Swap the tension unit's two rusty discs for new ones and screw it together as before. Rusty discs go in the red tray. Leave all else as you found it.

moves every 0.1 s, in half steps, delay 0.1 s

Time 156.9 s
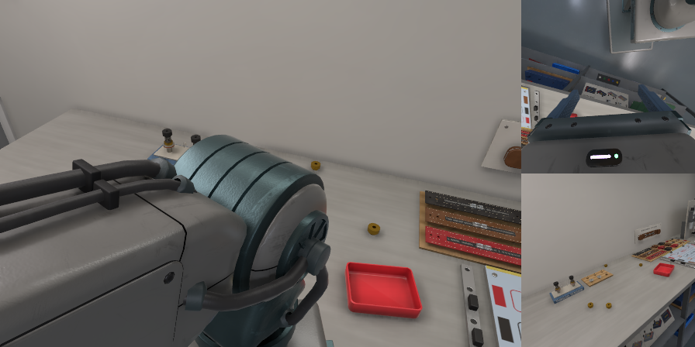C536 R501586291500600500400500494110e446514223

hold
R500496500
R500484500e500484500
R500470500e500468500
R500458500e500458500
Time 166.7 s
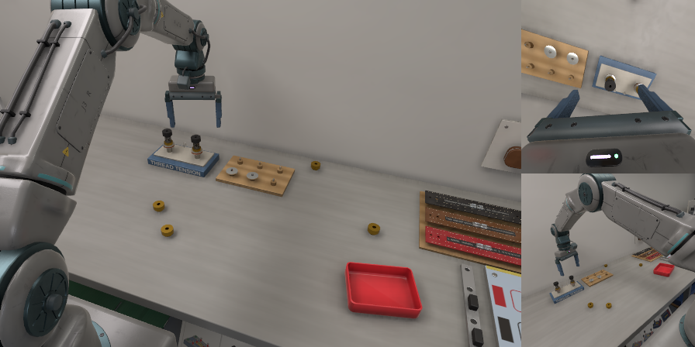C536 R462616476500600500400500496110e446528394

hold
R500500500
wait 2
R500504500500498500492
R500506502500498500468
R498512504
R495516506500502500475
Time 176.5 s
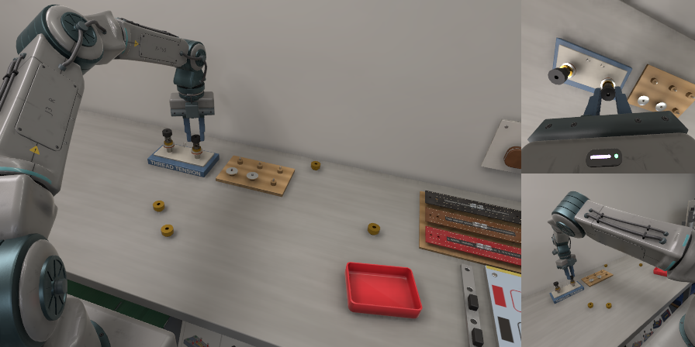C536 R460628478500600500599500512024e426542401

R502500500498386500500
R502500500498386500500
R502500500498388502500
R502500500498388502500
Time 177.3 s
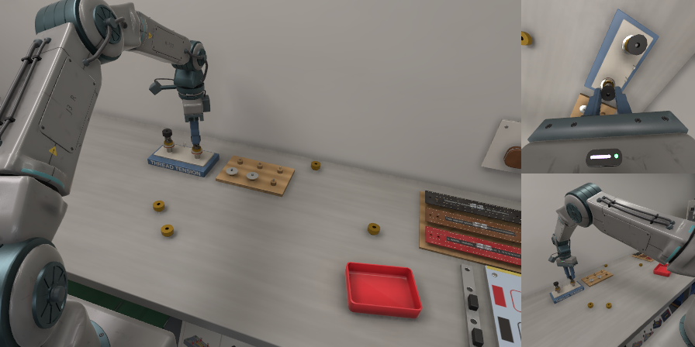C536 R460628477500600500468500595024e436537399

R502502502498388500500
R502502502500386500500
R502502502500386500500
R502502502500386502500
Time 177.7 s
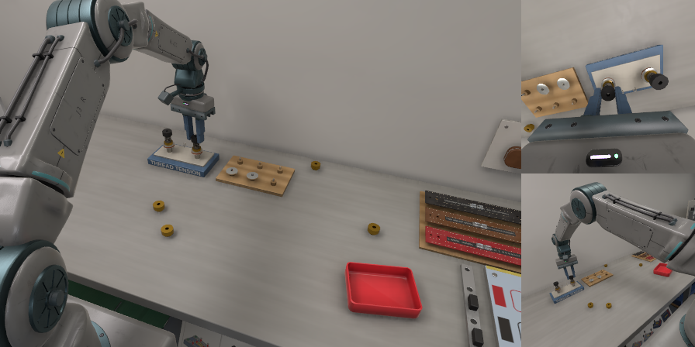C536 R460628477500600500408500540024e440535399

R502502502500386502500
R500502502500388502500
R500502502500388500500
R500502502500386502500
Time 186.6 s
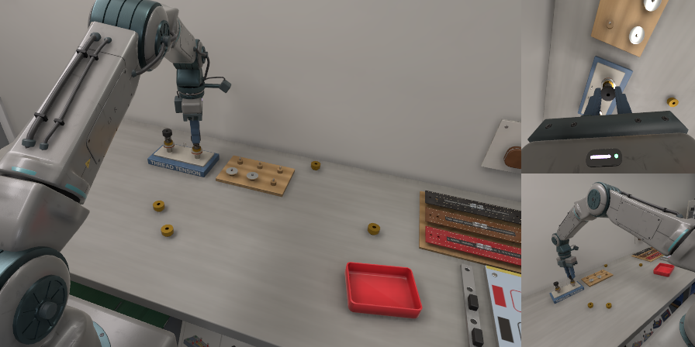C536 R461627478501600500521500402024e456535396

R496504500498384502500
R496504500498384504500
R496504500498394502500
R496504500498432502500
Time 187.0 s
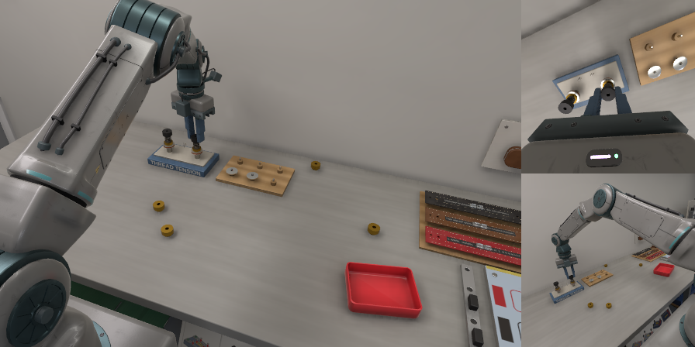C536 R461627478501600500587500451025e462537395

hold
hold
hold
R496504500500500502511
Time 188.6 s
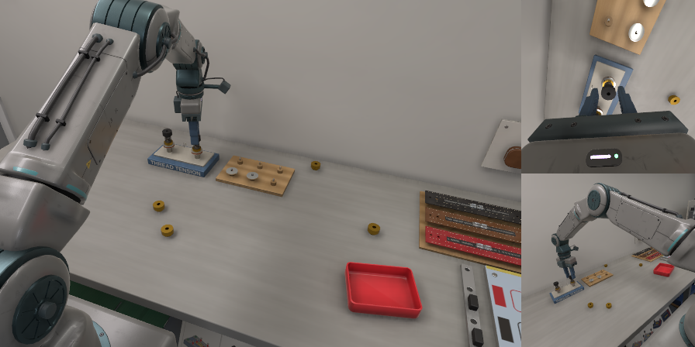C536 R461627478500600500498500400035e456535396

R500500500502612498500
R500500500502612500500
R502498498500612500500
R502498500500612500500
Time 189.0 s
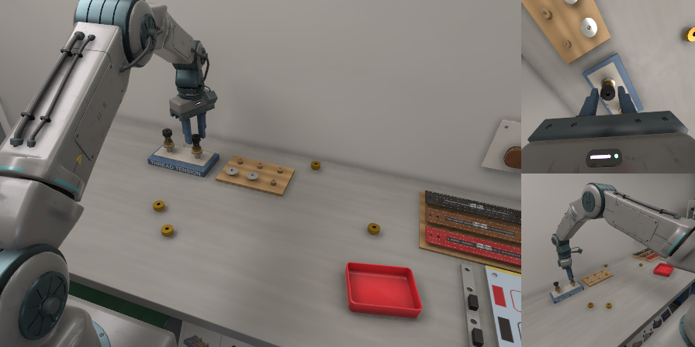C536 R461627478500600500424500435035e450535397

R500500500500612498500
R500500500500614498500e465504504
R500500500500614500500
R500500500502612500500
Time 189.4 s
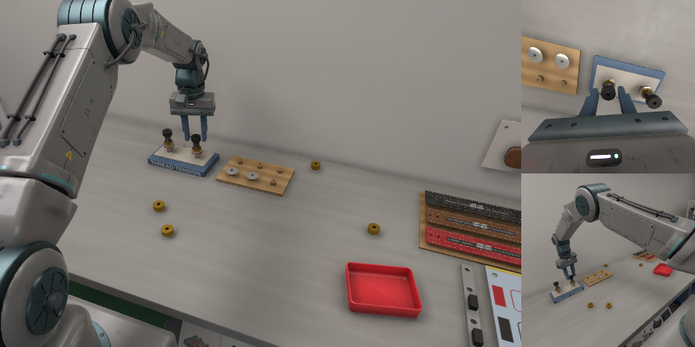C536 R461627478500600500401500513035e444535398

R502500498500612498500
R500500498500612498500
R500500502502612500500
R500500500502614500500
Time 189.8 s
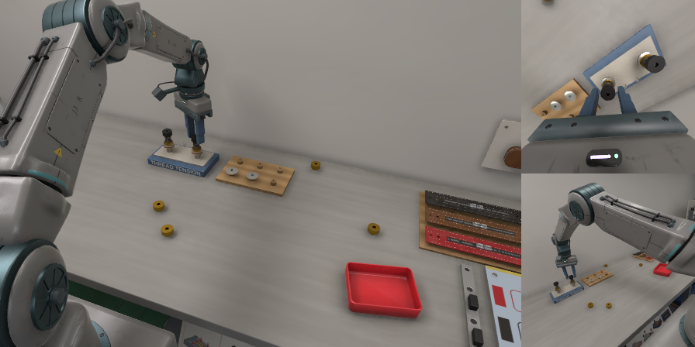C536 R460627478500600500443500582035e439536399

R502498498500614500500
R500498500500612498500
R500500502500612498500
R500500500502612500500
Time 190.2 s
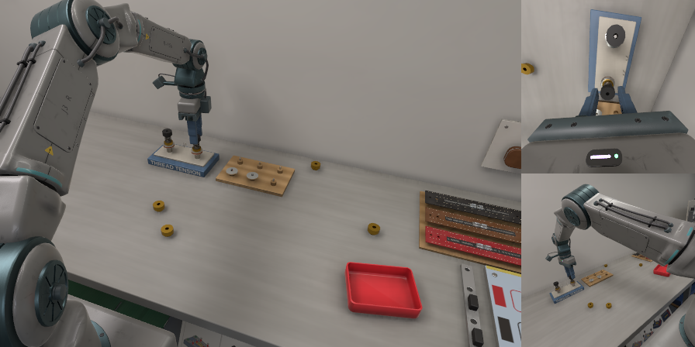C536 R461627478500600500523500597035e434538400

R500500500502612500500
R502498498500614498500
R500500500500614498500
R500500500502612500500e475516505
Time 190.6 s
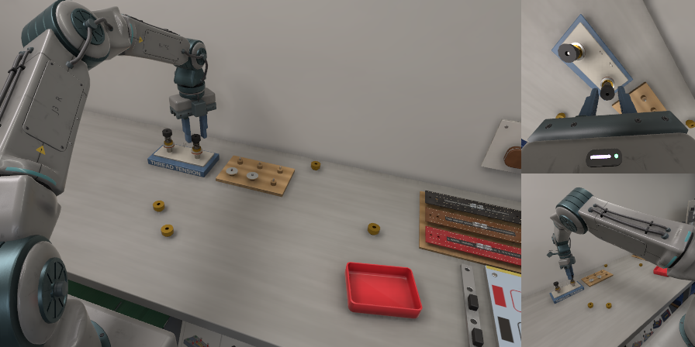C536 R461627478500600500588500548035e429540401

R500500500502612500500
R502500500500588500500
R500500500500542500500
hold
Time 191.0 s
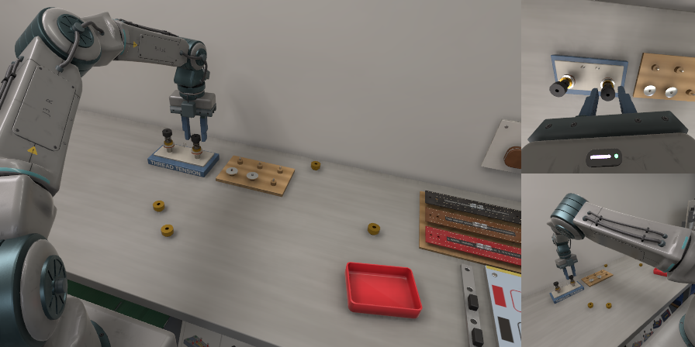C536 R461628478500600500598500480035e425543401

hold
R500500500500500500500
R500500500500500500483
hold
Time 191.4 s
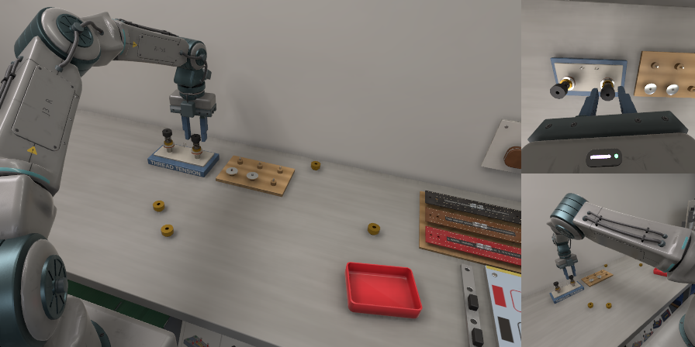C536 R461627478500600500598500479034e425543401

hold
hold
R502500500500476500500
R502500500500430500500
R502500500498398500500
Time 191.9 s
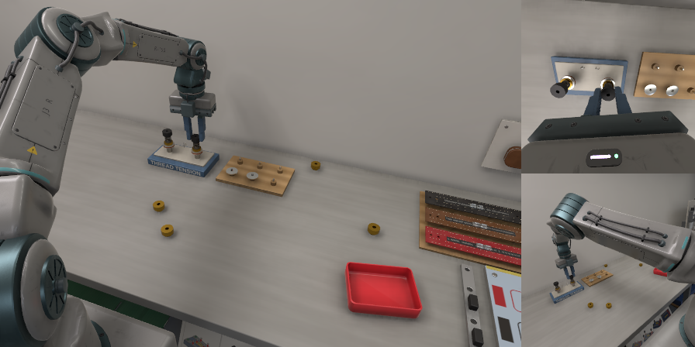C536 R460627478500600500599500485024e425543401

R502500500498390500500
R502500500500388500500
R502500500500386500500
R502500500500386502500
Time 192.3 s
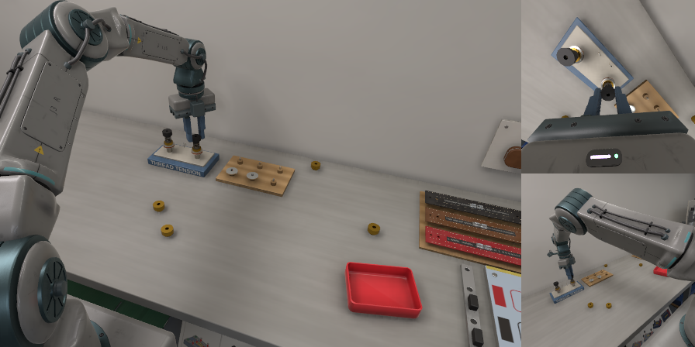C536 R460627478500600500580500560024e429540401

R502500500498388502500e520494498
R504502500498388500500
R502502500500388500500
R502502500500386500500
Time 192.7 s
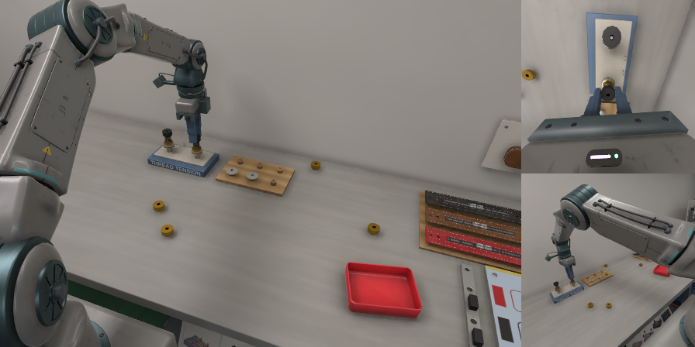C536 R460627477500600500509500600024e433538400

R502502502498386500500
R502502502498388502500
R502502502498388502500
R502502502500386500500
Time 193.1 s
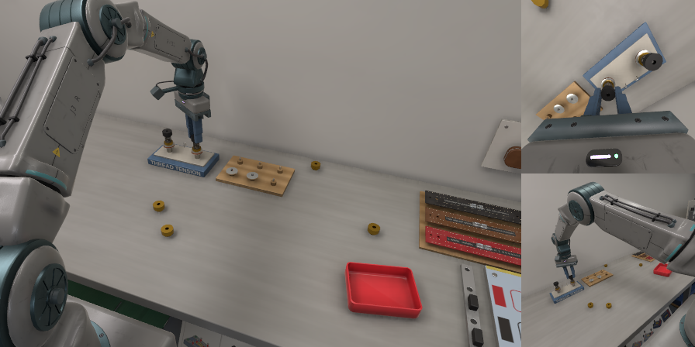C536 R460627477500600500432500574025e439536399

R502502502500386500500
R502502504500386502500
R502502504500388502500
R500502504500388502500
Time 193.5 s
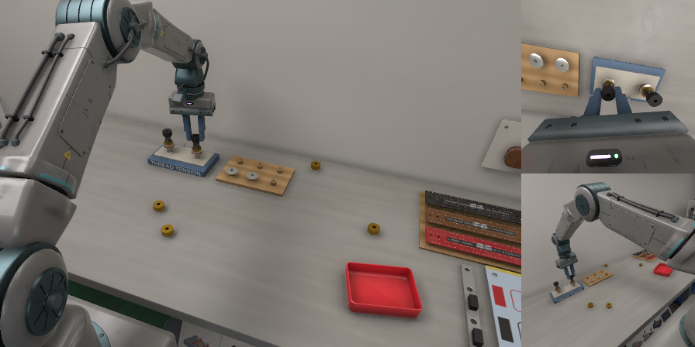C536 R461627477500600500400500499024e445535398

R500502504500386502500e520502498
R498504504500386502500
R498504502500388502500
R498504502500388502500
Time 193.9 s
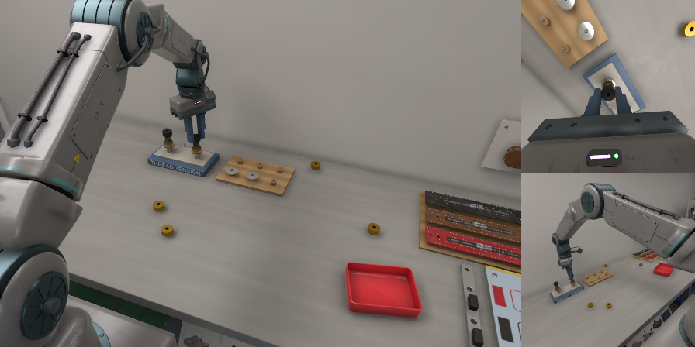C536 R461627477500600500434500425024e450535397

R498504502500386502500
R496504502500386502500
R496504502498386502500
R496504502498386502500
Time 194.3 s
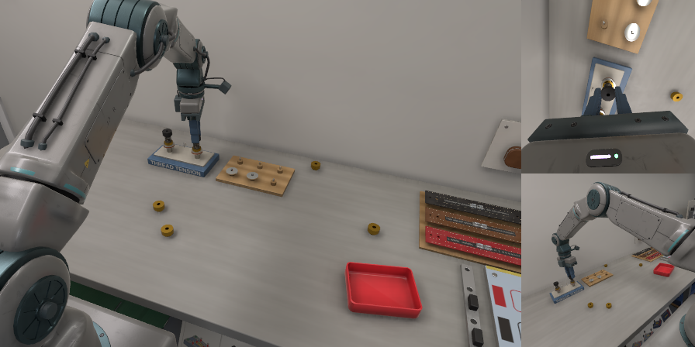C536 R461627478501600500512500401024e456535396

R496504500498388502500
R496504500498388502500
R496504500498386502500
R496504500498412502500
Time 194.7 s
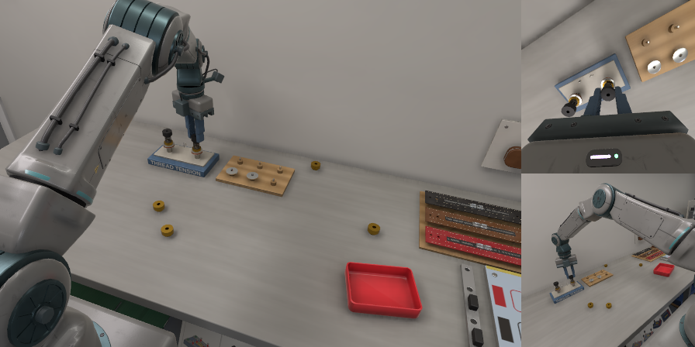C536 R461627478501600500581499442024e461536395

R496504500498456502500
hold
hold
R496504500500502502511
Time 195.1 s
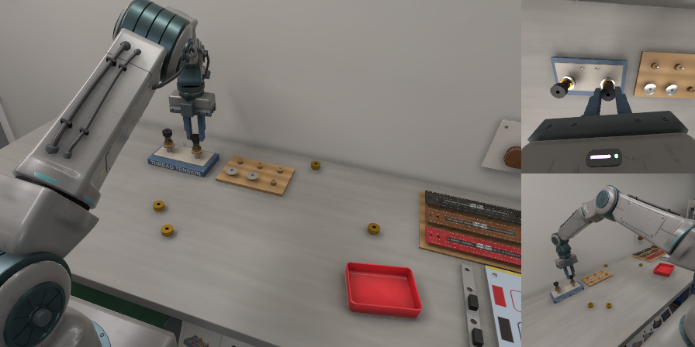C536 R461627478501600500598499479024e464538395

hold
hold
hold
R500500498500508500500
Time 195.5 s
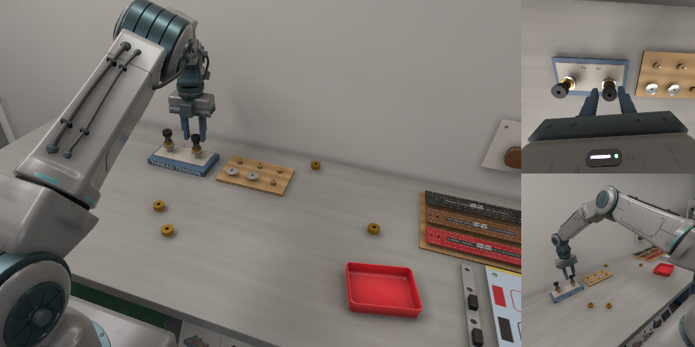C536 R461627478500600500598500479035e464538395

R502500498500546500500
R502500500500588498500
R500498500500608498500
R500498500500612500500
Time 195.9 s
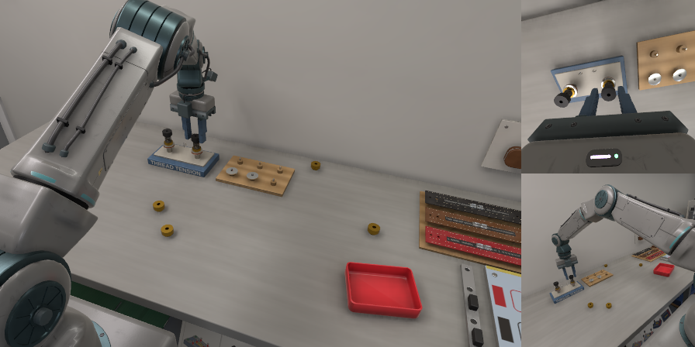C536 R461627478500600500590500457035e462537396

R500498500500614500500
R500500500500614498500
R498500500500612498500
R500500500500612500500
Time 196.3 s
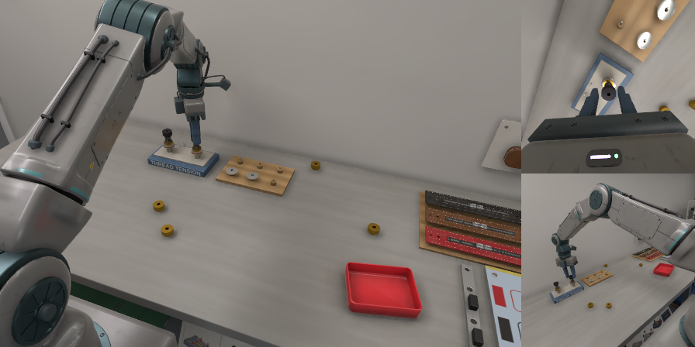C536 R461627478500600500528500404035e457535396

R502500500500612500500
R502500500500614498500
R500498500500614498500e465498504
R500498498500612498500
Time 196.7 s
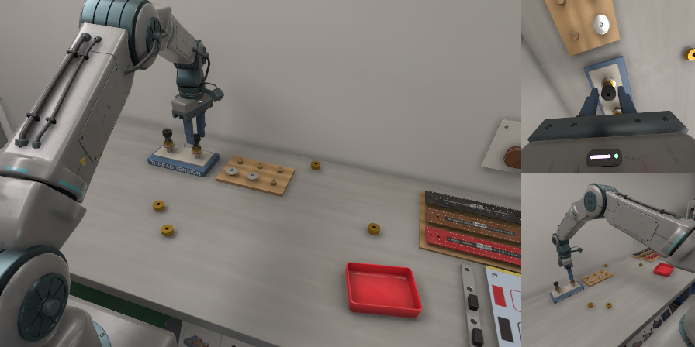C536 R461627478500600500448500415035e451535397

R500500498500612498500
R500500500502612498500
R500500500502612500500
R500498500500612500500
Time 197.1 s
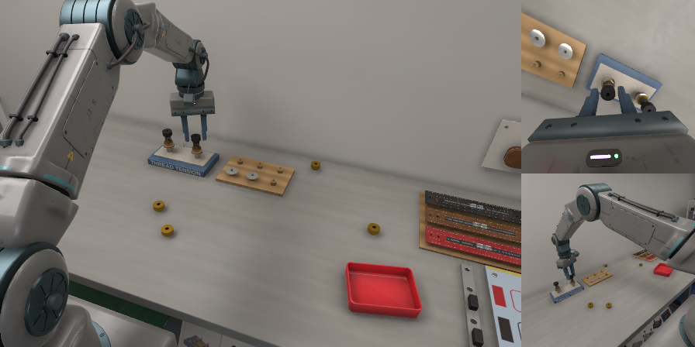C536 R461627478500600500400500492035e445535398

R502500500500614500500
R500500500500614498500
R500500498500612498500
R502500500502612498500
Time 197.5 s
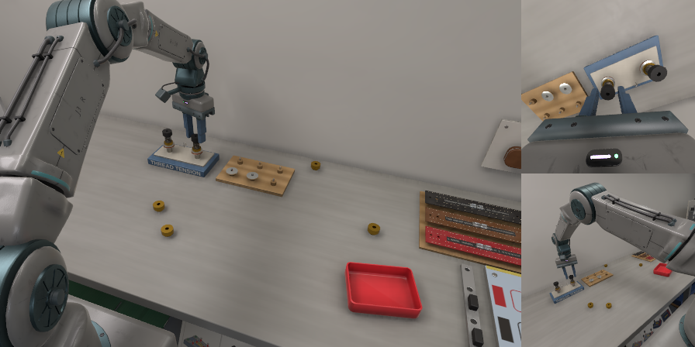C536 R461627478500600500428500569035e439536399

R502500500502612500500
R500500500502612500500
R500498500500612500500
R500500500500612500500
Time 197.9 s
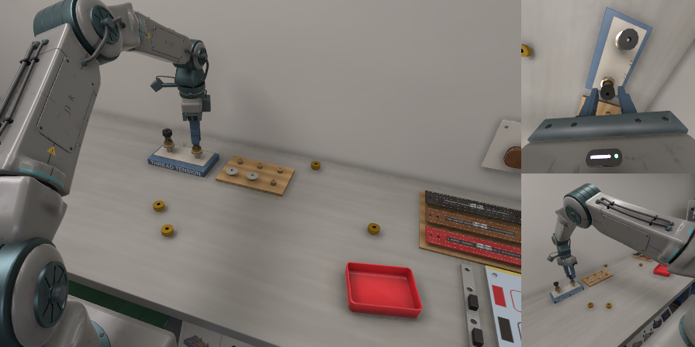C536 R461627478500600500502500600035e434537400

R502500500500614498500
R500500500500614498500
R500498500502612498500e472514503
R500500500502612500500
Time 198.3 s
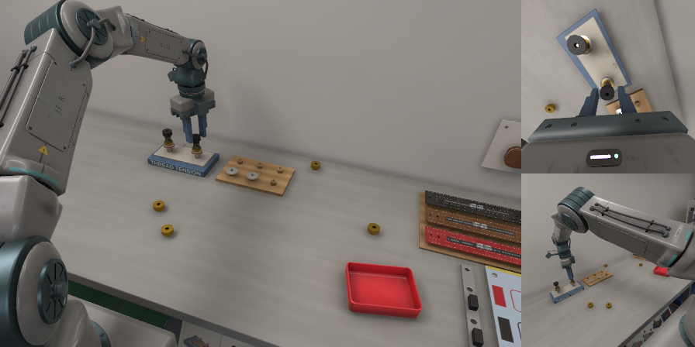C536 R461627478500600499569500573035e430540400

R500500500502612500500
R502498500500606498500
R500500498500566500500
R500500500500524500500
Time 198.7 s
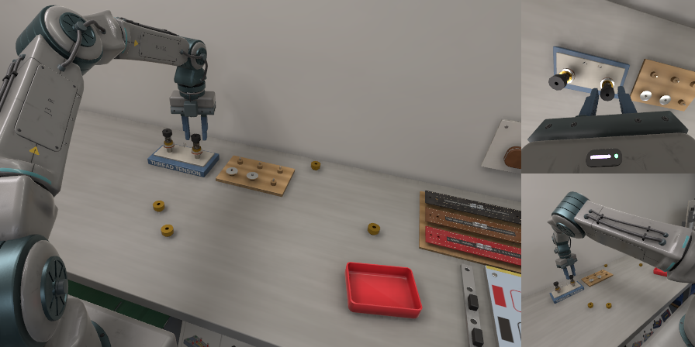C536 R461627478500600500599500489035e425543401

hold
R500500500
hold
R500500500500500500483
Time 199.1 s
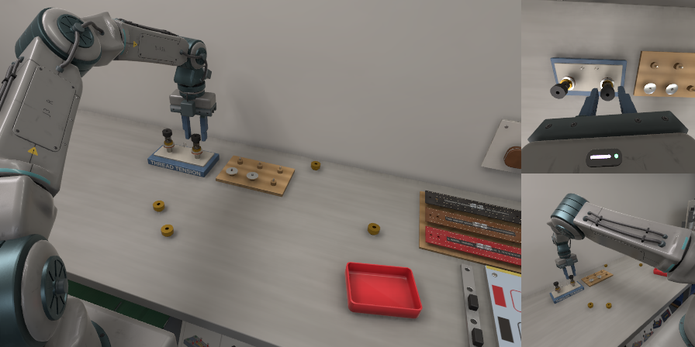C536 R461627478500600500598500479035e425544401

hold
hold
hold
R502500500500474500500
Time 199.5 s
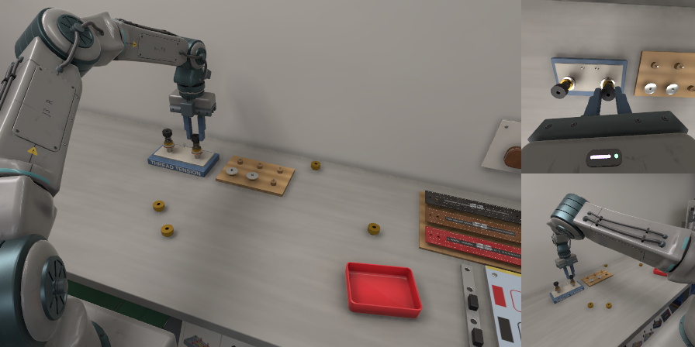C536 R460627478500600500598500479024e425544401

R502500498500430500500
R502500498500400500500
R502500498498388500500
R502500498498386502500
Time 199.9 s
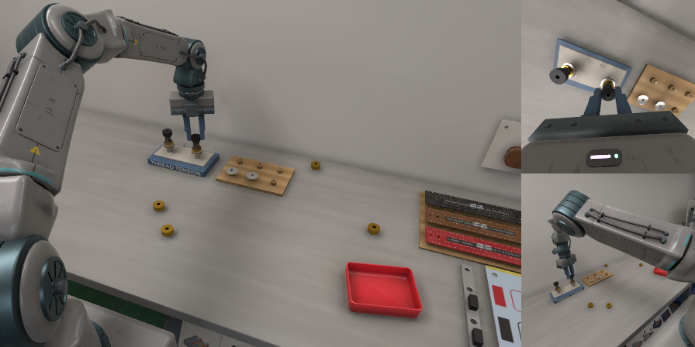C536 R460627478500600500598500522024e427541401

R504500498498388502500e518490498
R504500498498388500500
R504500498500386500500
R504500500498386502500
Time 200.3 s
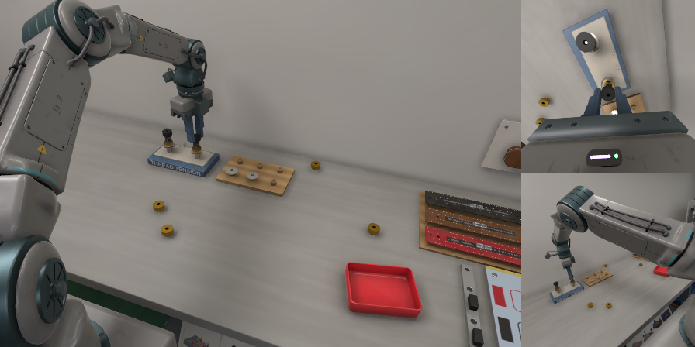C536 R460627478500600500549500587024e431539400

R504500500498388500500
R504500500500388500500
R504500500500386500500
R504500502498386500500
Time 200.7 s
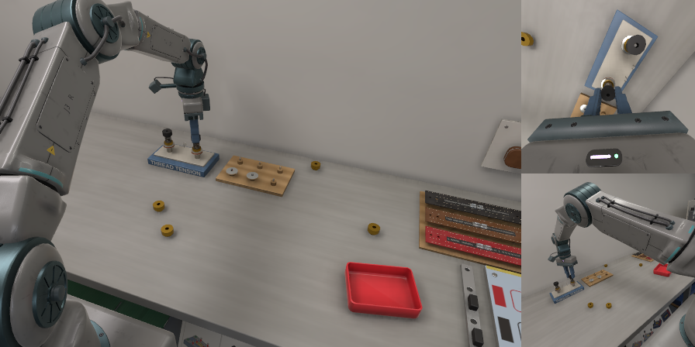C536 R460627477500600500479500598024e436536399

R502500502498386500500
R502500502500386500500
R502500504500386502500
R502500504498386502500e522504498
